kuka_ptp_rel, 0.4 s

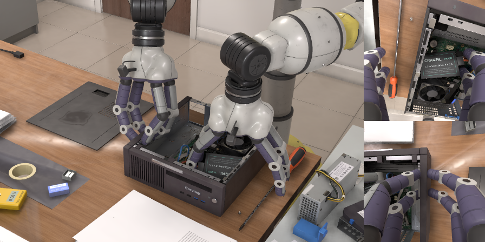R joints 78 -13 -59 28 55 -73 122, 998 122 81, 30 22 -93, 11 -98 -19, 10, tips 30 -18 233, 29 18 232, -29 21 233, -29 -7 232. L joints 79 20 -72 41 -105 95 -53, 937 374 46, -7 -1 -100, 31 -95 -1, 202, tips 30 116 234, 29 -115 234, -29 -116 235, -29 115 235. Torso joints 590. Camera 1924 924 930, -67 -50 -55, -61 79 2

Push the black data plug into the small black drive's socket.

R: GRIP(0.0)
L: PTP_REL {A1 0.04, A2 0.00, A3 -0.02, A4 -0.31, A5 0.00, A6 -0.06, A7 -0.29}
